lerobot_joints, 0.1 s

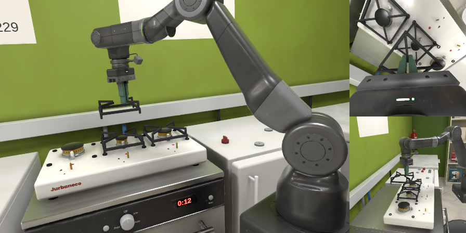R joints -23 45 45 0 90 -6, 664 186 1092, 0 -1 -100, -49 87 -1, 6. Torso joints 444. Base. Camera -159 528 1215, 80 -56 -23, -58 -81 -7
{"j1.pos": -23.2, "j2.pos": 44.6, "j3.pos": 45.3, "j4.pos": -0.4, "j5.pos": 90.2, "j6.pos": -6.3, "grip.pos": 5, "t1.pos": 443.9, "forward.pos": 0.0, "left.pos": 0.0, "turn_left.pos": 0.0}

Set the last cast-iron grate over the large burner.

{"j1.pos": -28.2, "j2.pos": 48.0, "j3.pos": 39.5, "j4.pos": 0.2, "j5.pos": 92.3, "j6.pos": -1.8, "grip.pos": 0, "t1.pos": 444.1, "forward.pos": 0.1, "left.pos": 0.0, "turn_left.pos": 0.0}
